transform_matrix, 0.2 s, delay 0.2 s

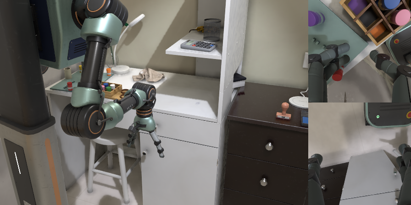R 204 -260 762, 0 0 -100, 0 100 0, 126, tips 0 -75 146, 12 74 147, -12 74 147. L 500 338 843, 0 -1 -100, -58 -81 1, 34, tips 0 26 146, 12 -25 146, -12 -25 146. Base. Camera -643 -900 1462, 74 52 -43, 57 -82 -2
right matrix: -1.000 0.000 -0.001 0.204 0.000 1.000 0.000 -0.260 0.001 0.000 -1.000 0.762; gripper: 0.126; thumb: 0.000 -0.075 0.146; index: 0.012 0.074 0.147; middle: -0.012 0.074 0.147
left matrix: 0.811 -0.585 -0.003 0.500 -0.585 -0.811 -0.007 0.338 0.002 0.007 -1.000 0.843; gripper: 0.034; thumb: 0.000 0.026 0.146; index: 0.012 -0.025 0.146; middle: -0.012 -0.025 0.146
base: 0.000 0.000 0.000

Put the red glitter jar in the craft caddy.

left matrix: 0.814 -0.581 -0.001 0.462 -0.581 -0.814 -0.004 0.425 0.001 0.004 -1.000 0.837
